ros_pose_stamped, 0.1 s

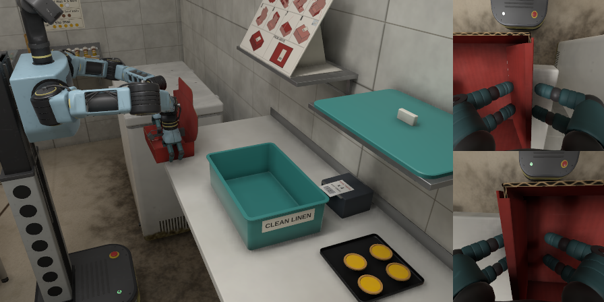R 442 -93 851, 0 -7 -100, -3 100 -7, 41, tips 19 -29 113, 19 29 113, -19 29 113, -19 -28 113. L 437 116 868, 1 -4 -100, -3 100 -4, 26, tips 19 15 108, 19 -27 113, -19 -26 112, -19 12 108. Base. Camera 209 -1389 1602, 29 83 -48, 94 -34 -1
right_pose: {position: {x: 0.4421, y: -0.0927, z: 0.8508}, orientation: {x: -0.017, y: 0.999, z: -0.036, w: 0.001}}
right_gripper: {position: 0.0414}
right_thumb: {thumb_x: 0.0186, thumb_y: -0.0288, thumb_z: 0.1131}
right_index: {index_x: 0.0186, index_y: 0.0288, index_z: 0.1130}
right_middle: {middle_x: -0.0186, middle_y: 0.0289, middle_z: 0.1130}
right_ring: {ring_x: -0.0186, ring_y: -0.0282, ring_z: 0.1126}
left_pose: {position: {x: 0.4365, y: 0.1159, z: 0.8684}, orientation: {x: -0.017, y: 1.000, z: -0.022, w: 0.003}}
left_gripper: {position: 0.0263}
left_thumb: {thumb_x: 0.0185, thumb_y: 0.0152, thumb_z: 0.1084}
left_index: {index_x: 0.0186, index_y: -0.0273, index_z: 0.1128}
left_middle: {middle_x: -0.0186, middle_y: -0.0263, middle_z: 0.1118}
left_ring: {ring_x: -0.0186, ring_y: 0.0122, ring_z: 0.1081}
base: {forward: 0.0000, left: 0.0000, turn_left: 0.000}

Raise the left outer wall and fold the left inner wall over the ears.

right_pose: {position: {x: 0.4418, y: -0.0938, z: 0.8451}, orientation: {x: -0.017, y: 0.999, z: -0.043, w: 0.000}}
right_gripper: {position: 0.0451}
right_thumb: {thumb_x: 0.0186, thumb_y: -0.0287, thumb_z: 0.1132}
right_index: {index_x: 0.0186, index_y: 0.0362, index_z: 0.1153}
right_middle: {middle_x: -0.0186, middle_y: 0.0342, middle_z: 0.1152}
right_ring: {ring_x: -0.0186, ring_y: -0.0281, ring_z: 0.1121}
left_pose: {position: {x: 0.4369, y: 0.1197, z: 0.8659}, orientation: {x: -0.017, y: 1.000, z: 0.004, w: 0.002}}
left_gripper: {position: 0.0180}
left_thumb: {thumb_x: 0.0185, thumb_y: 0.0135, thumb_z: 0.1072}
left_index: {index_x: 0.0186, index_y: -0.0213, index_z: 0.1098}
left_middle: {middle_x: -0.0186, middle_y: -0.0213, middle_z: 0.1088}
left_ring: {ring_x: -0.0186, ring_y: 0.0092, ring_z: 0.1061}
